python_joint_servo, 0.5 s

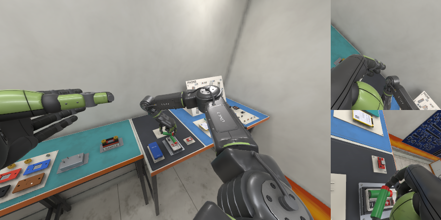R joints 104 47 -120 79 -83 110 -15, 450 -398 77, -4 3 -100, -74 -67 1, 40, tips 15 11 124, 15 85 125, 6 45 63, -10 43 56, -22 42 51. L joints 108 21 -52 138 -120 91 -9, 307 -75 460, 22 -97 -14, -95 -24 22, 96, tips 15 12 123, 21 -106 124, 4 -106 125, -13 -107 122, -28 -104 102. Torso joints 368. Camera 90 -60 539, 64 -56 -52, -66 -75 0
right.servo_j([1.818, 0.817, -2.086, 1.387, -1.451, 1.923, -0.260])
right.gripper.move(0.040)
right.move_thumb(0.015, 0.011, 0.124)
right.move_index(0.015, 0.085, 0.125)
right.move_middle(0.006, 0.045, 0.063)
right.move_ring(-0.010, 0.043, 0.056)
right.move_little(-0.022, 0.042, 0.051)
left.servo_j([1.891, 0.374, -0.907, 2.401, -2.100, 1.594, -0.152])
left.gripper.move(0.096)
left.move_thumb(0.015, 0.012, 0.123)
left.move_index(0.021, -0.106, 0.124)
left.move_middle(0.004, -0.106, 0.125)
left.move_ring(-0.013, -0.107, 0.122)
left.move_little(-0.028, -0.104, 0.102)
torso.move(0.368)

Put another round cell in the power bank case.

right.servo_j([1.727, 0.890, -1.996, 1.173, -1.110, 1.970, 0.081])
right.gripper.move(0.024)
right.move_thumb(0.015, 0.024, 0.123)
right.move_index(0.016, 0.072, 0.125)
right.move_middle(0.006, 0.045, 0.062)
right.move_ring(-0.010, 0.043, 0.055)
right.move_little(-0.021, 0.042, 0.051)
left.servo_j([1.890, 0.374, -0.907, 2.402, -2.099, 1.594, -0.152])
